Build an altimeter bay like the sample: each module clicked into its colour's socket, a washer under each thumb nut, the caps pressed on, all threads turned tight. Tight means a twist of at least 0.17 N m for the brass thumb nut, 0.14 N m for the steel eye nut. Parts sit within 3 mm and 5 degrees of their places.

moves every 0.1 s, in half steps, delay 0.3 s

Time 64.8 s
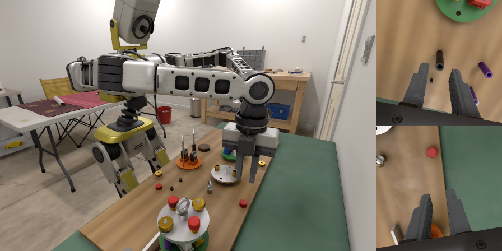C521 R533573347500600500589500455020e462512360 L560584446500600500413500549028e549510514

L501530502
L501536502
L498530501
L498516501
L500506500
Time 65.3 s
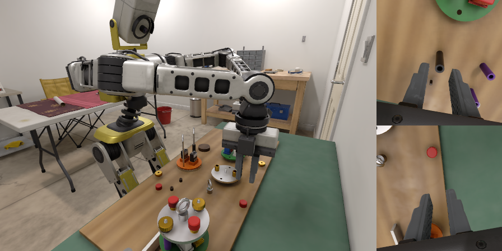C521 R533573347500600500589500455020e462512360 L560588446500600500413500549028e550512513

hold
hold
L500500500500500500472
hold
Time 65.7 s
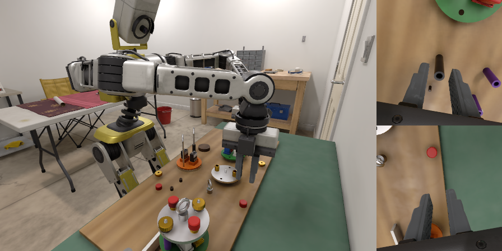C521 R533573347500600500589500455020e462512360 L560591446500600500413500549028e550513513

hold
hold
hold
hold
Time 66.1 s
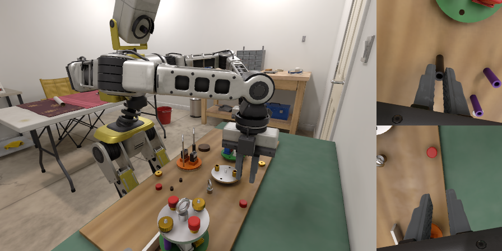C521 R533573347500600500589500455020e462512360 L560591446500600500413500549012e550513513

L500474500
L496448497
L478430486
L456426472
L433434456e495460465
L417448446
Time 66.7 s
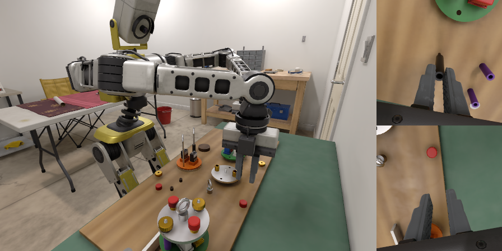C521 R533573347500600500589500455020e462512360 L560584445500600500413500549012e549511514

L409458443
L411458442
L411458442
L411458442
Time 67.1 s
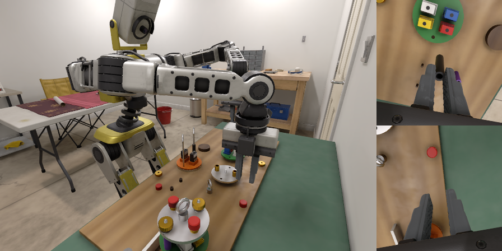C521 R532573347499600500589500455020e462513360 L545571436501600500413500549012e548503508

L411460442e476468430
L411460442e469466429
L411458442
L411458442
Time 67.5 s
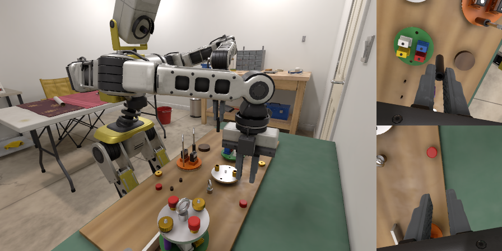C521 R533573347499600500589500455020e462513360 L526562423500600500413500549012e545498494

L412458444
L418464448
L437478459
L458494471
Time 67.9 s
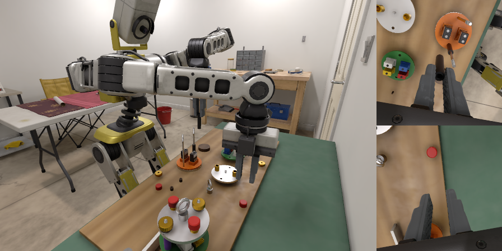C521 R533573347499600500589500455020e462513360 L507553411500600500413500549012e538491478

L480500485
hold
hold
hold
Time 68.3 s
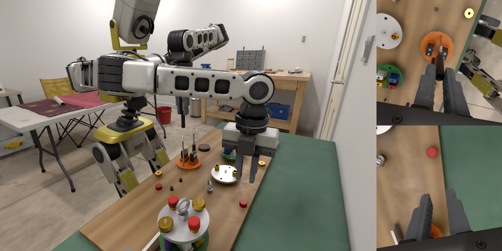C521 R533573347499600500589500455020e462513360 L494550403500600500413500549012e529489466

hold
L500516500
L500530500
L500530500
L500522500
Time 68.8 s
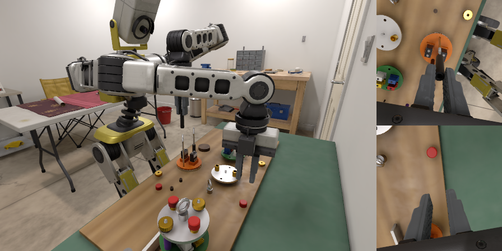C521 R533573347500600500589500455020e462513360 L494550403500600500413500549012e529489466

L500516500
L500514500
hold
hold
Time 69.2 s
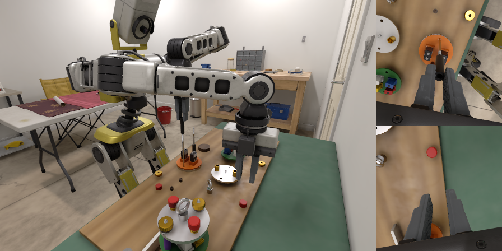C521 R533573347500600500589500455020e462513360 L494556403500600500413500549012e530492465

hold
L500522500
L500548500
L500574500
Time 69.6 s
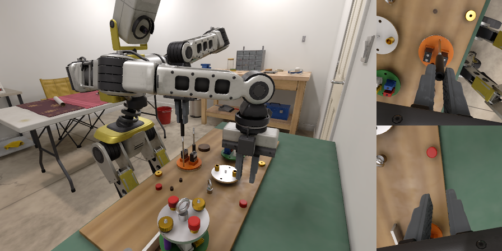C521 R533573347500600500589500455020e462513360 L494557403500600500413500549012e530492465

L500586500
L500594500e502538486
L500590500
L500574500
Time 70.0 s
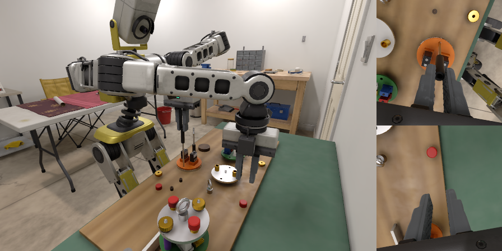C521 R533573347500600500589500455020e462513360 L494566403500600500413500549012e531496463

L500552500
L500528500
hold
hold
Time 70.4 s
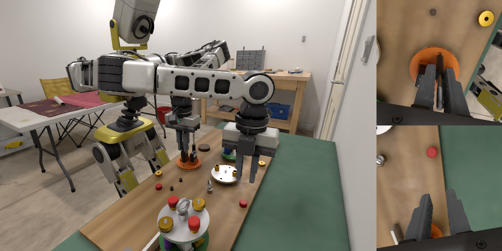C521 R533573347500600500589500455020e462513360 L494585403500600501413500549012e531505460

hold
R500500500502500499540 L500498500500500500515
R500500500502500499540
R500500500500500500540 L500500500
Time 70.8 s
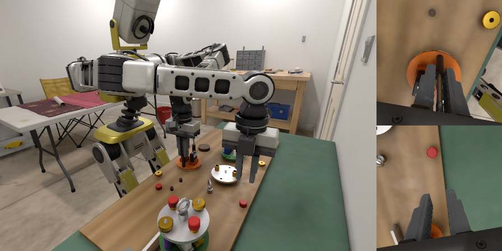C521 R533573347500600500589500455020e462513360 L494588403500600500413500549012e531507459

R500500500500500500540
R500500500500500500540
R500500500500500500513
hold
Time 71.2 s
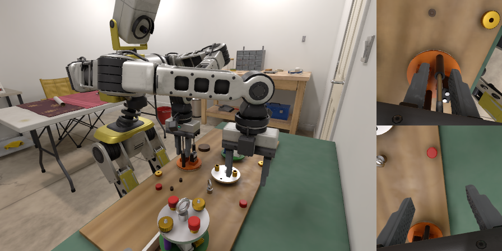C521 R533573347500600500589500455083e462513360 L494588403500600500413500549027e531507459

hold
L500486500
L500462500
L501434502
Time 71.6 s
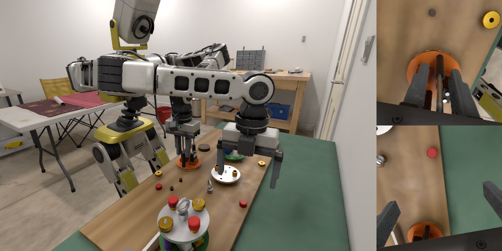C521 R533573347500600500589500455110e462513360 L494588403500600500413500549027e531507459

L503412505
L514406520
L531416543
R502502514 L547442566
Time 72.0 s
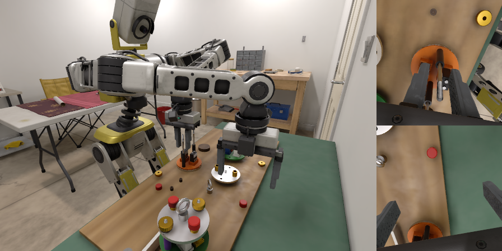C521 R533573347500600500589500455110e462513360 L494578403500600500413500549027e531503461

R506506541500498500500 L557474584
R512510572e503486507 L561498593
R516514601500498500500e513488514 L565510596e539498606
R517516616500496500500 L567512595
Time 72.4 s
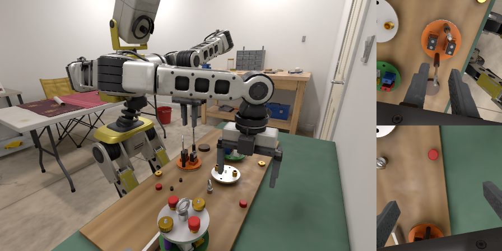C521 R533574349500600500589500455110e462513360 L502563414500600500413500549027e536494472

R518518622500496500500 L566512593
R517518620500496500500 L565514596
R518518622 L565514596
R518518622500496500500 L565512596
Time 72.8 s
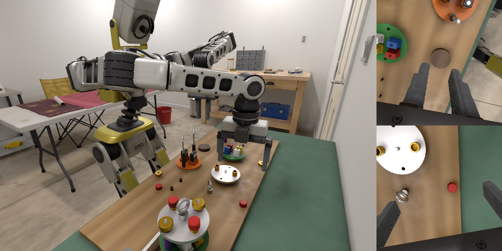C521 R536577374500600500590500457110e466511364 L517565436500600500413500549027e546494501

R518518622 L564512594e486524615
R517518620500496500500 L566514593e476524613
R518518618 L567514595e468532610
R515520601502498499500 L564512594e463538599
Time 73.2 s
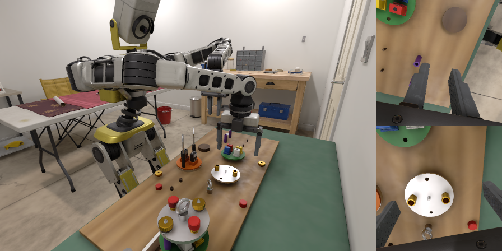C521 R540581397500600500591500460110e472512371 L529567454500600500413500549027e546499520

R510522573502498499500 L563512592e458536588
R505520539 L554514576e462530569
R503510516 L539518555
L521518530
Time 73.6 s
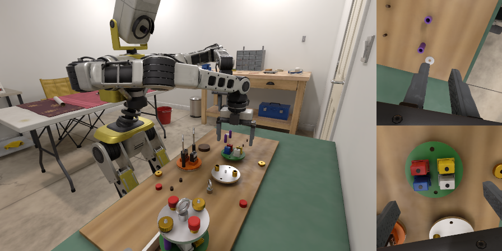C521 R543585420500600500592500461110e481515384 L543570475500600500413500550027e540506544

L508510512
R499500498
hold
hold
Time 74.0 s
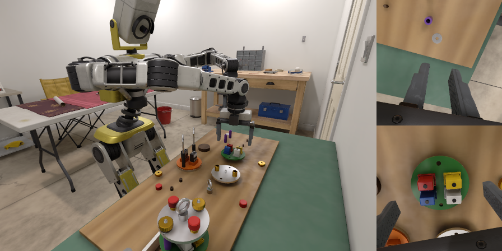C521 R543587424500600500592500461110e483516388 L550574485500600500413500550027e533511555

hold
R501528497
R499556494500498500500
R498568496
R499556498
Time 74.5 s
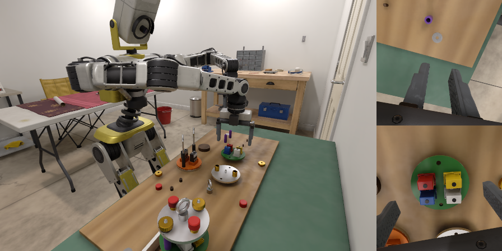C521 R544589423500600500592500461110e483517388 L550573485500600500413500549027e533511554

R500534500
hold
R501500502
hold
